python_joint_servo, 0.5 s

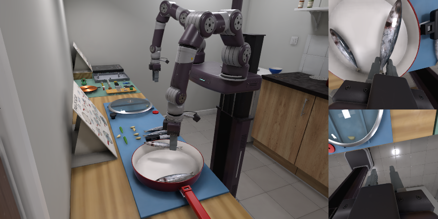R joints 60 22 37 107 0 16 -60, 219 -462 170, 0 1 -100, -1 -100 -1, 35. L joints 17 34 47 84 2 15 -48, 401 288 89, 0 -1 -100, -50 -87 0, 20. Torso joints 871. Base. Camera 730 982 577, -35 -85 -39, -93 37 2
right.servo_j([1.048, 0.376, 0.637, 1.862, 0.005, 0.273, -1.045])
right.gripper.move(0.035)
left.servo_j([0.289, 0.597, 0.820, 1.467, 0.032, 0.255, -0.844])
left.gripper.move(0.020)
torso.move(0.871)
base.move(0.000, 0.000, 0.000)

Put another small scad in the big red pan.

right.servo_j([1.049, 0.376, 0.638, 1.862, 0.003, 0.271, -1.045])
left.servo_j([0.481, 0.800, 0.773, 1.288, -0.004, 0.281, -0.488])
left.gripper.move(0.011)
